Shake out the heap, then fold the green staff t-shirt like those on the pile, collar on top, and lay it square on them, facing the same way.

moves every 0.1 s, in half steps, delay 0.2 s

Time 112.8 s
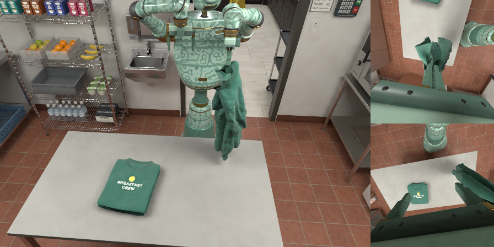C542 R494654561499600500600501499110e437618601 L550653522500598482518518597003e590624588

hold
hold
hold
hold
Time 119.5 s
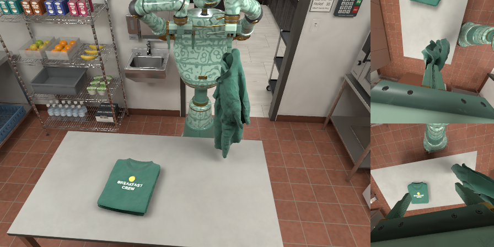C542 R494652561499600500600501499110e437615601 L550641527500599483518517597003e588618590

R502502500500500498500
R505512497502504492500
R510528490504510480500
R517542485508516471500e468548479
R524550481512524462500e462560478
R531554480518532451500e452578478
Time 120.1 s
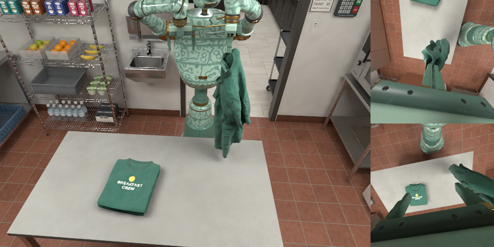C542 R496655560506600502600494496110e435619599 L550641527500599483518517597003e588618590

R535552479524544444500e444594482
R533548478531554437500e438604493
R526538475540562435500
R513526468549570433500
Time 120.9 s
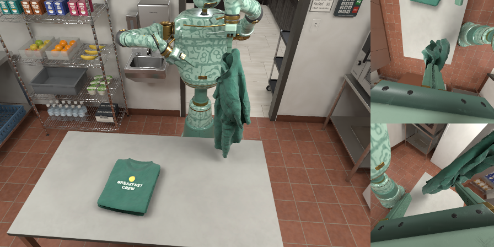C542 R506673549580560504541452422110e413656598 L550641527500599483518517597003e588618590

R453508460548554457500
R456508468540544465500
R464506478528532475500
R478504487515518485500
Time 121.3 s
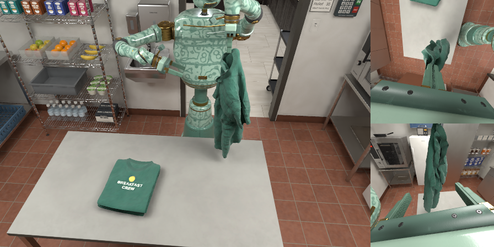C542 R496675538594527478481487403110e402672610 L550641527500599483518517597003e588618590

R491502494508508493500
hold
hold
hold
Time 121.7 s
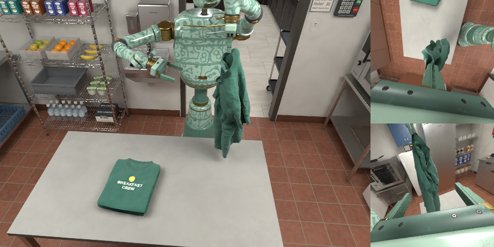C542 R492676536593521470469500405110e401673613 L550641527500599483518517597003e588618590

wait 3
R502498502
hold
hold
R516498499498498498492
R534496495499496496476
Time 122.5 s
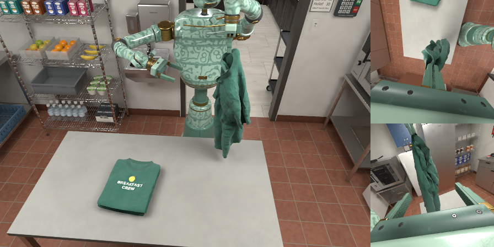C542 R492676536593521469469500405110e401673613 L550641527500599483518517597003e588618590

R555492491499494494500
R570490488498492491484
R578490488496490489500
R578490488498490489484
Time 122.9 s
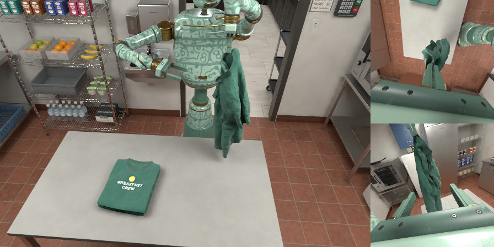C542 R501675535595518473472500404072e404674608 L550641527500599483518517597003e588618590

R576490487498492491500
R576490487498492491484
R576490487498492489500
R574490489498492489492
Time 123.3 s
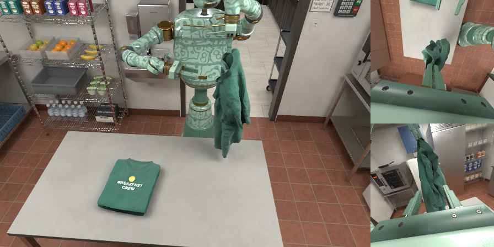C542 R520673531598510480480500402038e417679595 L550641527500599483518517597003e588618590

R559492490497494493500
R544494493497494495500
R523496499
R506498501500500498500
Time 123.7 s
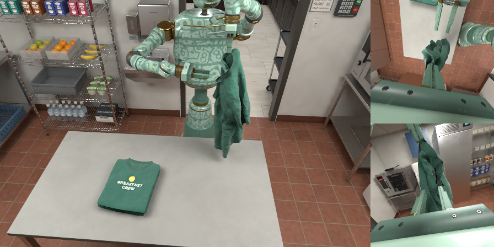C542 R533671529599504486486500401030e427682588 L550641527500599483518517597003e588618590

hold
hold
R500500502
hold
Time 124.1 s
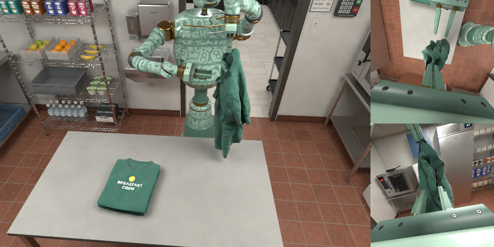C542 R533671529599503486486500401030e428682587 L550641527500599483518517597003e588618590

hold
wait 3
R510498502
R520498500500500500497
R531500500
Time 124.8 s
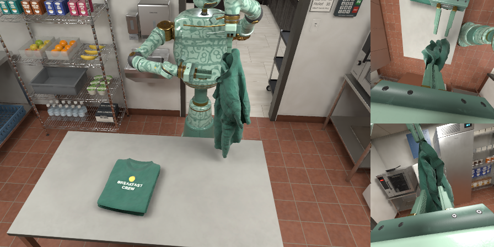C542 R534671529599503486486500401030e429682587 L550641527500599483518517597003e588618590

R539502500
R543502499
R546500497
R544498497
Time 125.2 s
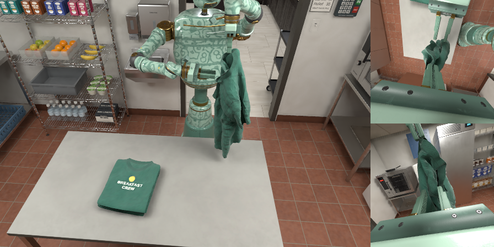C542 R539672529599503486486500401027e432682585 L550641527500599483518517597003e588618590

R540500494
R534500495
R525500497
R512500500
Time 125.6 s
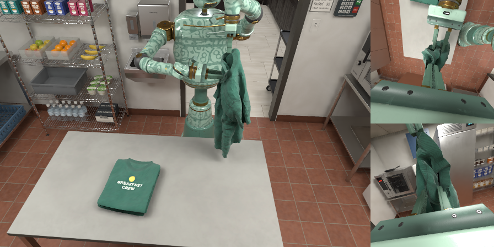C542 R550672527599503486486500401027e441682581 L550641527500599483518517597003e588618590

hold
hold
hold
hold
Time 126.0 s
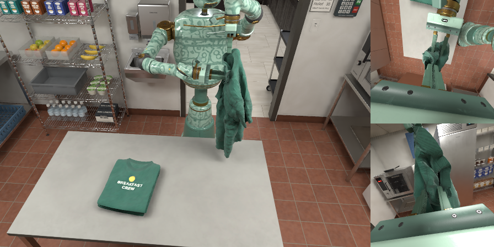C542 R552672527599503486486500401027e442682581 L550641527500599483518517597003e588618590

hold
hold
hold
hold
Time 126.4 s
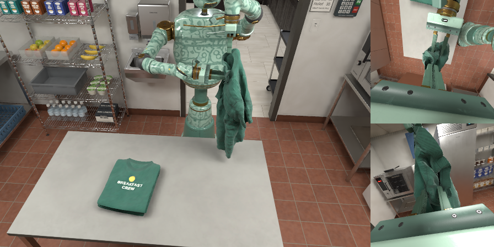C542 R552672527599503486486500401027e442682581 L550641527500599483518517597003e588618590

hold
hold
hold
hold
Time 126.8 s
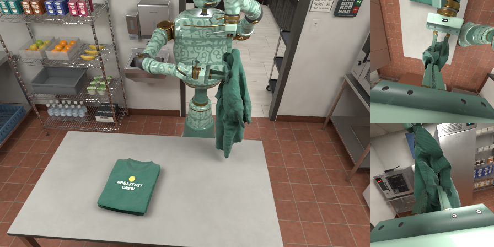C542 R552672527599503486486500401027e442682581 L550641527500599483518517597003e588618590

hold
hold
hold
hold
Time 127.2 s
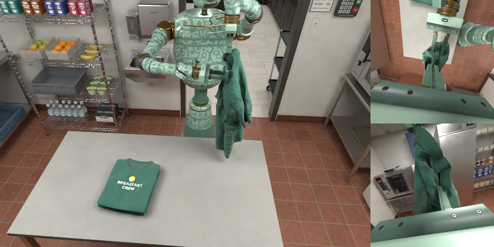C542 R552672527599503486486500401027e442682581 L550641527500599483518517597003e588618590

hold
hold
hold
hold
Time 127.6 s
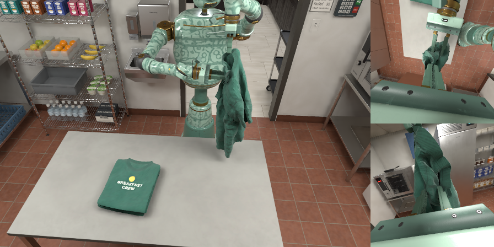C542 R552672527599503486486500401027e442682581 L550641527500599483518517597003e588618590

hold
hold
hold
hold
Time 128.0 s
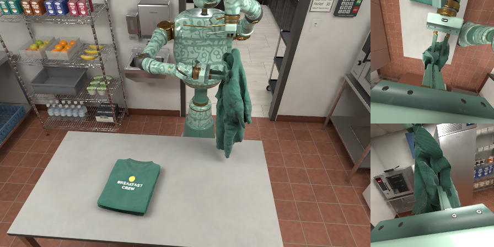C542 R552672527599503486486500401027e442682581 L550641527500599483518517597003e588618590

hold
hold
hold
hold
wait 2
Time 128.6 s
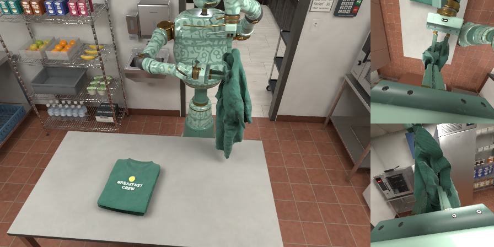C542 R552672527599503486486500401027e442682581 L550641527500599483518517597003e588618590

hold
R506498499
R513498499500500500490
R510500500500500500490
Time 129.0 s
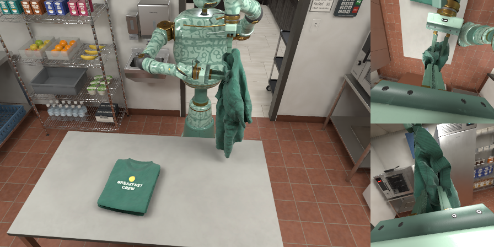C542 R552672527599503486486500401027e442682580 L550641527500599483518517597003e588618590

R504500503500500500490
hold
hold
hold
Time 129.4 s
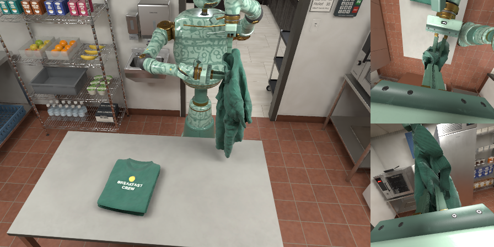C542 R553672527599503486486500401012e443682580 L550641527500599483518517597003e588618590

hold
hold
hold
hold
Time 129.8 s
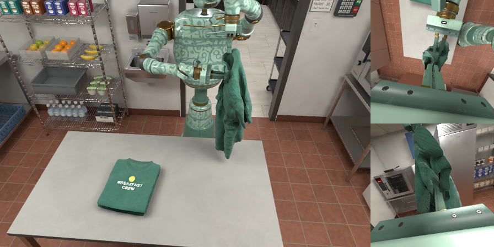C542 R553672527599503486486500401012e443682580 L550641527500599483518517597003e588618590

hold
hold
hold
hold
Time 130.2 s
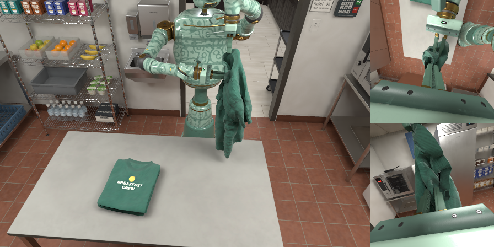C542 R553672527599503486486500401012e443682580 L550641527500599483518517597003e588618590

hold
hold
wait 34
R500498502500500500494
R500498502500500500494
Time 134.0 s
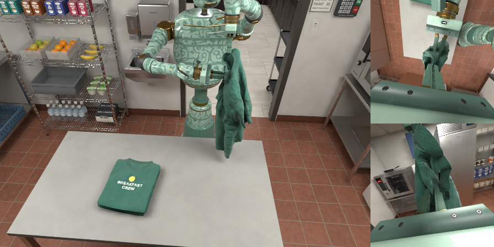C542 R553672527599503486486500401012e443682580 L550641527500599483518517597003e588618590

R500498502500500500495
hold
hold
hold
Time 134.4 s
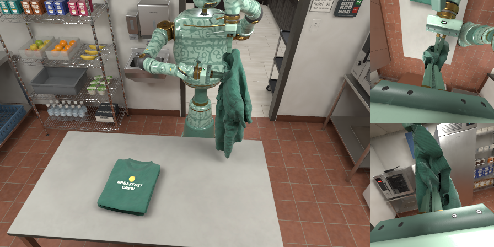C542 R553672527599503486486500401002e443682580 L550641527500599483518517597003e588618590

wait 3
R497494504506500499500 L501500496498502500500
R493490505516502499500 L502500488
R486482507524504501500 L504502480496504497500
R480476508533504501500 L507504477496506497500
R480470510535504499500 L509506477496506497500
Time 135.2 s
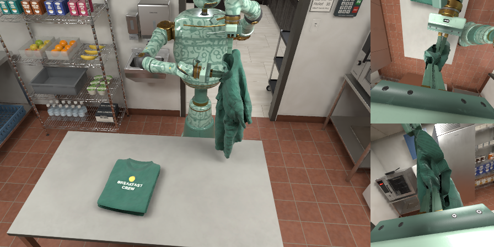C542 R552671527599504485485508402002e442680580 L551641525500598482519518597003e587619589

R480468510537504500500 L515506479496506499500
R481466510536504501500 L518508481494506499500
R481464510536504501500 L522508484494506499537
R483462511537506500500 L523508486496506499500
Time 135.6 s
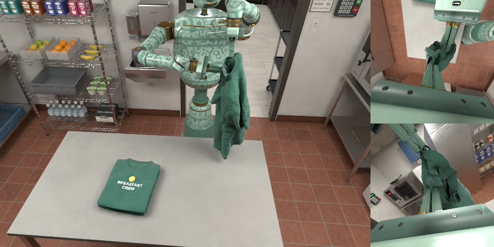C542 R548665529598509483481533407002e437671581 L553643520500598480523520595003e584621588

R482460508535506499500 L522508490496506497540
R482458507535504499500 L524510493496506497520
R483456505535504499500 L526512495496508499500
R483456505536506501500 L527512497496510499500
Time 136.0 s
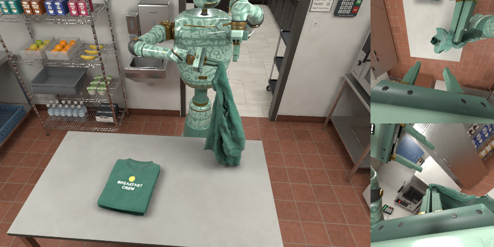C542 R543656530597514482477559422002e432658584 L558645517501597476529523593060e591623587

R485454503535508501500e494436517 L530512502498510498500
R483450503535508501500e496436520 L534512505499512496500
R481448502535510501500e500440518 L535514507501516496500
R484446501534510503500 L539516508501518496500
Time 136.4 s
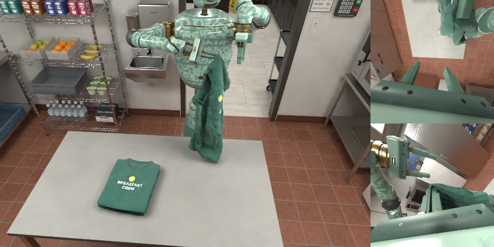C542 R540647531596520481473577441002e431645587 L565648516500597474536524590060e600624587

R485446501534510503500 L545516511501516496500
R485442503535512501500 L552518515501516496500
R485438503535512501500 L556518518501516496500
R485436503534510503500 L557518520501516496500
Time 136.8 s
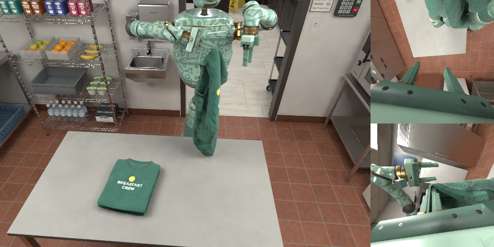C542 R536637530595526480468587462002e432636590 L573651518500597474546523586060e608626587

R485434503534510503500 L559520520501516496500
R485432503535510501500 L563522523501516496500
R487434503533510501500 L562522525501516494500
R489444504528508502500 L552518523501514496500
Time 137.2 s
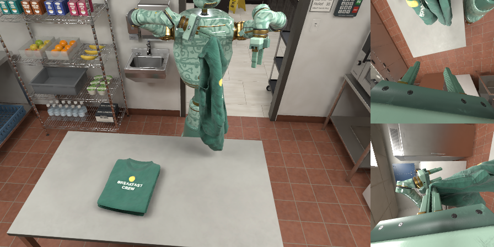C542 R533623531592533479465593488002e435625594 L585655522500597474557521579060e621630591

R491458502520506502500 L539512518500510498500
R494476501510504500500 L520504510
L505500505
hold
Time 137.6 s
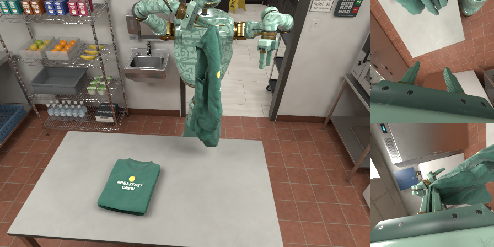C542 R531612531591537480463593507002e441617597 L596659526500597474564520574060e633634596

hold
hold
hold
hold
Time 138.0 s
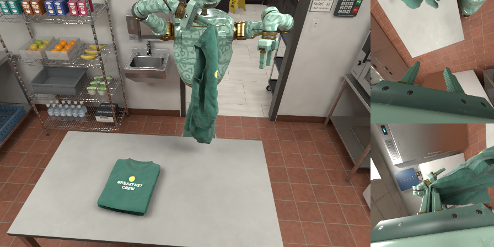C542 R530612531591537480464593508002e441617597 L595659526500597474564520574060e633634596

hold
hold
hold
hold
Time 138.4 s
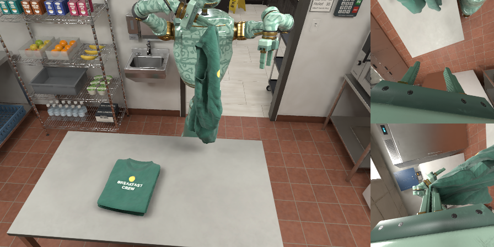C542 R531612531591537480464593508002e441617597 L595659526500597474564520574060e633634596

hold
hold
hold
hold
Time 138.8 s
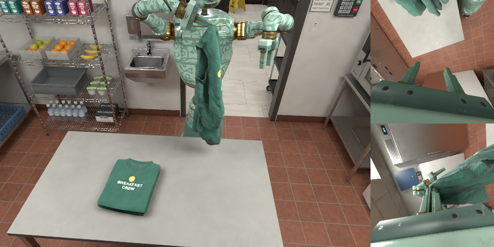C542 R531612531591537480464593508002e441617597 L596659526500597474564520574060e633634596

hold
hold
hold
hold
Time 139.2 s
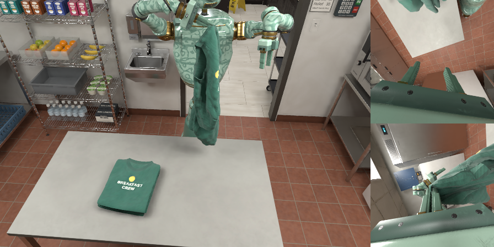C542 R531612531591537480464593508002e441617597 L595659526500597474564520574060e633634596

hold
hold
hold
hold
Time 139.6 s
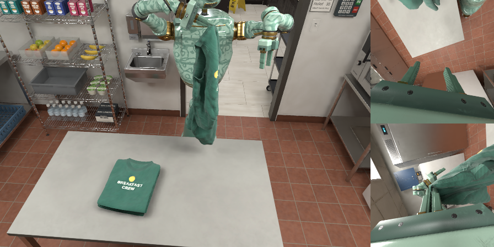C542 R531612531591537480464593508002e441617597 L595659526500597474564520574060e633634596

hold
hold
hold
hold
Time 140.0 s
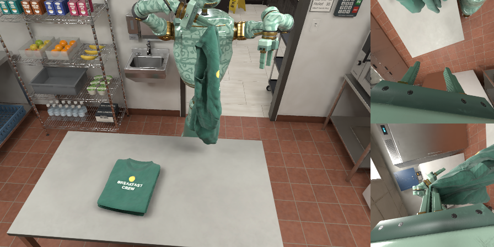C542 R531612531591537480464593508002e441617597 L595659526500597474564520574060e633634596

hold
hold
hold
hold
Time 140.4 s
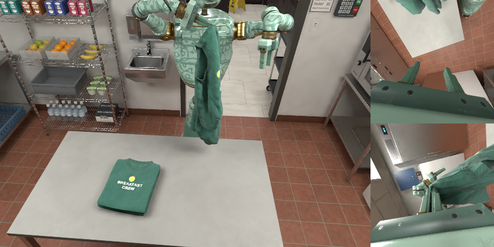C542 R531612531591537480464593508002e441617597 L595659526500597474564520574060e633634596

hold
hold
hold
hold
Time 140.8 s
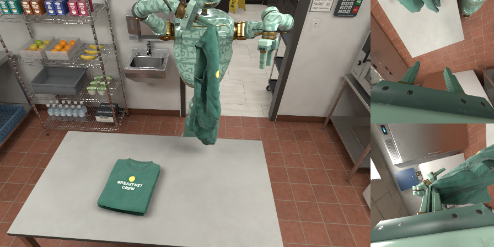C542 R531612531591537480464593508002e441617597 L595659526500597474564520574060e633634596

hold
hold
hold
hold
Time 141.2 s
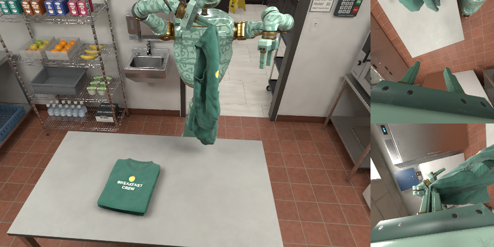C542 R531612531591537480464593508002e441617597 L595659526500597474564520574060e633634596

hold
hold
hold
hold
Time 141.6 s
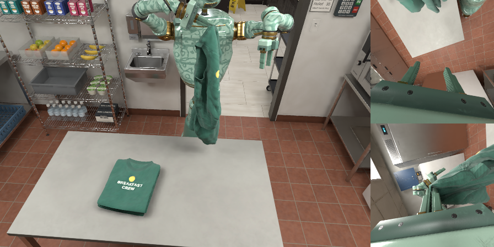C542 R531612531591537480464593508002e441617597 L595659526500597474564520574060e633634596

hold
hold
hold
hold
hold
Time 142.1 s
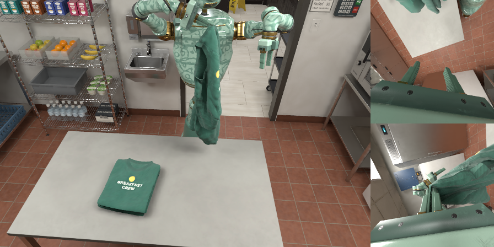C542 R531612531591537480464593508002e441617597 L595659526500597474564520574060e633634596

hold
hold
hold
hold
